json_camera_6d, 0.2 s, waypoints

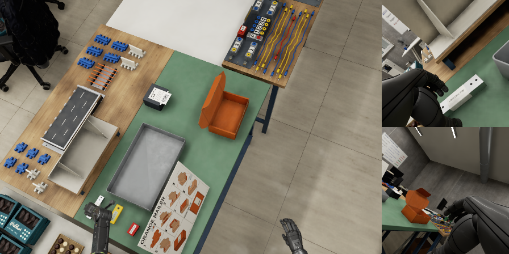R 408 450 1568, -21 -31 93, -16 -92 -35, 66, tips 13 0 105, 18 79 105, 3 79 105, -11 79 102, -23 80 90. L -486 426 1832, 1 37 93, 88 43 -18, 50, tips 13 -8 104, 17 -70 105, 4 -71 106, -10 -71 102, -23 -73 91. Base. Camera 1853, -8 -42 -91
{"right": {"position": [0.408, 0.450, 1.568], "rotation": [-0.965, 0.219, -0.146, -0.158, -0.925, -0.347], "gripper": 0.066, "thumb": [0.013, 0.000, 0.105], "index": [0.018, 0.079, 0.105], "middle": [0.003, 0.079, 0.105], "ring": [-0.011, 0.079, 0.102], "little": [-0.023, 0.080, 0.090]}, "left": {"position": [-0.486, 0.426, 1.832], "rotation": [0.470, -0.823, 0.318, 0.883, 0.434, -0.181], "gripper": 0.050, "thumb": [0.013, -0.008, 0.104], "index": [0.017, -0.070, 0.105], "middle": [0.004, -0.071, 0.106], "ring": [-0.010, -0.071, 0.102], "little": [-0.023, -0.073, 0.091]}, "base": [0.000, 0.000, 0.000]}

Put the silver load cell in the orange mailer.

{"right": {"position": [0.408, 0.449, 1.569], "rotation": [-0.965, 0.219, -0.147, -0.157, -0.925, -0.347], "gripper": 0.066, "thumb": [0.013, 0.000, 0.105], "index": [0.018, 0.078, 0.105], "middle": [0.004, 0.079, 0.105], "ring": [-0.010, 0.080, 0.102], "little": [-0.023, 0.079, 0.090]}, "left": {"position": [-0.508, 0.407, 1.843], "rotation": [0.492, -0.820, 0.293, 0.870, 0.471, -0.145], "gripper": 0.050, "thumb": [0.013, -0.008, 0.104], "index": [0.017, -0.070, 0.105], "middle": [0.004, -0.071, 0.105], "ring": [-0.010, -0.072, 0.102], "little": [-0.023, -0.073, 0.091]}, "base": [0.000, 0.000, 0.000]}
